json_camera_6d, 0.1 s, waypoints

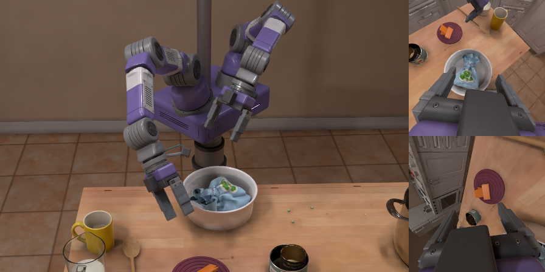R -66 196 1520, 43 90 -2, -46 24 85, 94. L 50 -14 1702, -43 90 5, -69 -36 62, 94. Camera 1159, 0 -84 -54
{"right": {"position": [-0.066, 0.196, 1.520], "rotation": [-0.774, 0.360, -0.520, -0.461, 0.243, 0.854], "gripper": 0.094}, "left": {"position": [0.050, -0.014, 1.702], "rotation": [-0.581, -0.232, -0.780, -0.694, -0.360, 0.624], "gripper": 0.094}}

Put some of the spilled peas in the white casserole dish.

{"right": {"position": [-0.058, 0.194, 1.523], "rotation": [-0.775, 0.356, -0.523, -0.460, 0.251, 0.852], "gripper": 0.054}, "left": {"position": [0.060, -0.019, 1.710], "rotation": [-0.577, -0.241, -0.781, -0.694, -0.360, 0.624], "gripper": 0.094}}
